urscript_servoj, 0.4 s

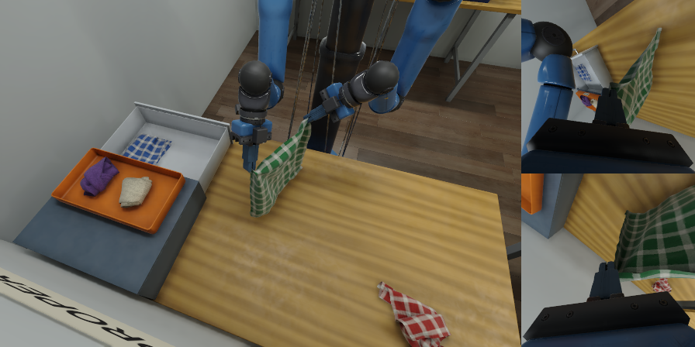R joints -11 18 123 -2 -110 -46, 563 -127 316, 52 7 -85, -72 57 -39, 2. L joints -19 -3 144 40 -110 13, 340 -19 314, 12 -69 -72, 56 64 -52, 2. Torso joints 750. Base. Camera 909 60 885, -49 -22 -84, -35 94 -4
servoj([-0.1962, 0.3140, 2.1551, -0.0326, -1.9175, -0.8047]) # right
rq_move(249) # right
servoj([-0.3365, -0.0487, 2.5123, 0.7050, -1.9239, 0.2246]) # left
rq_move(250) # left
set_torso([0.750])
set_base([0.000, 0.000, 0.0000])

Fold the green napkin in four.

servoj([-0.2050, 0.3207, 2.1386, -0.0358, -1.9159, -0.8077]) # right
rq_move(247) # right
servoj([-0.3235, -0.0555, 2.5180, 0.7003, -1.9249, 0.2138]) # left
rq_move(247) # left
set_base([0.000, 0.000, 0.0006])
